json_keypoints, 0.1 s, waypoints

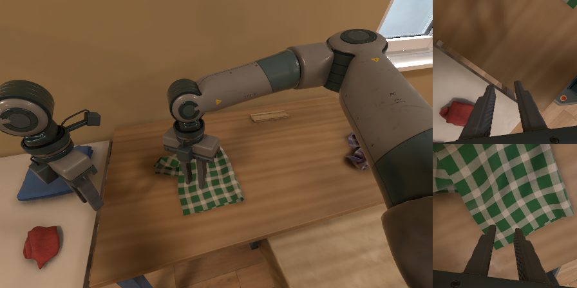R 502 -52 923, 0 0 -100, -58 -81 0, 30. L 478 205 958, 0 0 -100, -69 -72 0, 32. Base. Head -14 41. Camera 137 -20 1384, 73 -19 -66, -25 -97 0
{"right": {"points": [502.0, -51.9, 1042.5, 516.5, -31.9, 922.4, 487.2, -72.8, 922.6]}, "left": {"points": [478.3, 205.0, 1078.3, 460.4, 186.1, 958.3, 496.5, 223.8, 958.3]}, "base": [0.0, 0.0, 0.000], "head": [-0.251, 0.720]}

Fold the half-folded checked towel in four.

{"right": {"points": [481.0, -31.6, 1028.3, 497.6, -12.2, 908.4, 464.8, -50.4, 908.3]}, "left": {"points": [478.5, 204.2, 1078.3, 460.8, 185.5, 958.2, 496.6, 223.5, 958.4]}, "base": [0.0, 0.0, 0.001], "head": [-0.268, 0.728]}
